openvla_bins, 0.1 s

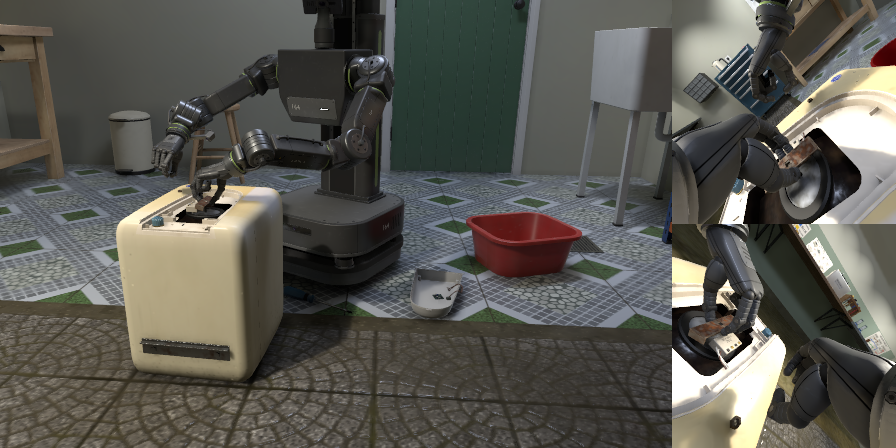R -437 -119 1393, -17 98 7, -7 6 -100, 11, tips 14 23 90, 14 56 92, 5 37 62, -8 34 55, -18 33 50. L -329 -63 1350, -31 88 35, 94 35 -4, 17, tips 14 -23 104, 20 -54 105, 6 -53 105, -9 -36 47, -18 -35 43. Base. Camera 779, 0 -95 -31

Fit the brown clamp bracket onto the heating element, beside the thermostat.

128 128 128 128 128 128 35 128 128 128 128 128 128 128 128 128 128 128 128 128 128 128 128 129 128 128 128 128 8 127 128 128 128 128 128 128 128 128 128 128 128 128 128 128 128 128 128
